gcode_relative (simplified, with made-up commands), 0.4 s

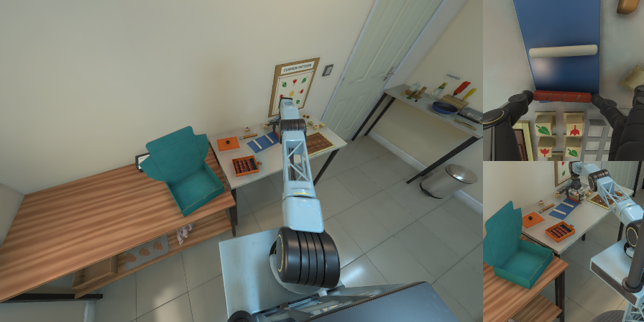R 949 -337 38, 1 0 -100, 99 17 1, 108, tips 0 -69 176, 30 124 158, 0 63 178, -30 124 158. Camera 16 186 918, 62 -14 -77, -22 -98 0

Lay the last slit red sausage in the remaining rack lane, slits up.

G91 G1 X-18.6 Y24.1 Z41.1 A0.0 B0.0 C0.0 S88.4
M100 (thumb) 0.0 6.9 -0.5
M100 (index) 0.0 -9.1 6.4
M100 (middle) 0.0 -6.4 -0.6
M100 (ring) 0.0 -9.8 8.0
